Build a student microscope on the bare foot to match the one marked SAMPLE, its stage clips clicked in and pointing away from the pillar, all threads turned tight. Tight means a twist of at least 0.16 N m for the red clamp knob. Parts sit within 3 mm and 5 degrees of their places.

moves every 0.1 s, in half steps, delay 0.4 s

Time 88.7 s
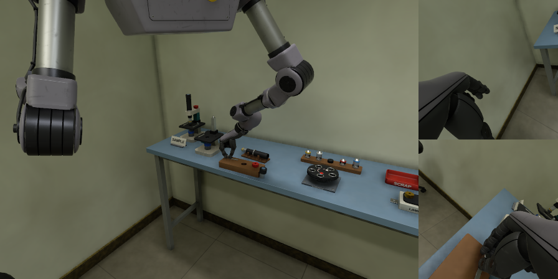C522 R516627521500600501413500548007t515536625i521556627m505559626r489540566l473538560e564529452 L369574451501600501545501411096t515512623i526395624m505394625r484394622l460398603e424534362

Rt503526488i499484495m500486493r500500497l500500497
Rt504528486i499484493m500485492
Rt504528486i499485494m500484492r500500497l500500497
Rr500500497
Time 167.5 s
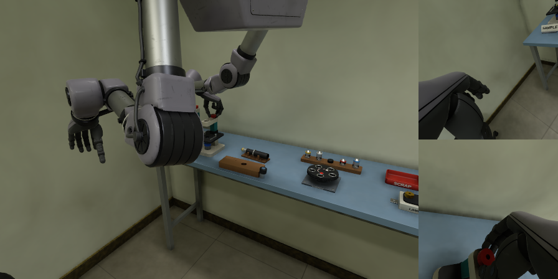C522 R500590571501600501596499528024t511526624i522565625m505566625r488543556l472540550e521531497 L410574425501600501560501420096t515512623i526395624m505394625r484394622l460398603e480534347

Rt503493500i501508500m500506500r500499505l500499504
Rt503496500i500505500m500503500r500499505l500499504
R501494499t503500500i500501500m500501500r500499506l500499505
R507470493501498501500t501500500i500501500m500502500r500499505l500499505
R517452486504494502500r500499504
R542478466510486505500
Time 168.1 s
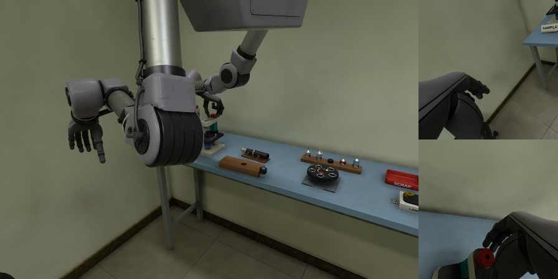C522 R500590571500600501596499527036t512520624i523572625m505572625r488542558l473539553e521531497 L410574425501600501560501420096t515512623i526395624m505394625r484394622l460398603e480534347

R570514446517478506500t500501500i500499500m500499500r500499502l500500501
R583540433520476506500t501504500i500499500r500499501
R583550436520474506500t501509499i500497500m500495499r500500499l500500499
R578554440520476509500t501500500i500501500m500499500r500501500l500500501
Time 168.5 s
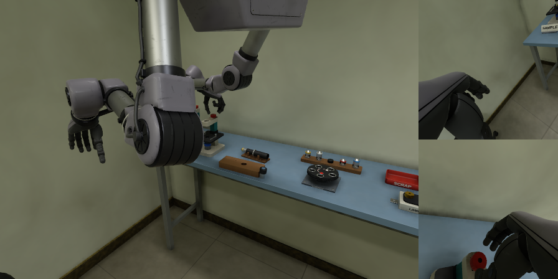C522 R502584569500600502596500529039t515520624i523574625m505574625r489541565l473538558e524533493 L410574426501600501560501420096t515512623i526395624m505394625r484394622l460398603e480534347

R577554441518476510500t500498500i500500501r500500501
R578554440517476512500r500500501l500500501
R577552441517476512500t500496500i500501500m500503500
R578554440517476512500
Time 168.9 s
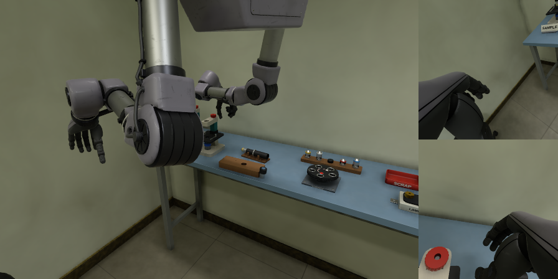C522 R518591557493599515589499546035t515523624i523573625m505573625r489540566l473538559e545543471 L410574425501600501560501420096t515512623i526395624m505394625r484394622l460398603e480534347

R575552446515478513500
R567550451512480513500
R556548458511482512500
R539544471508488509500
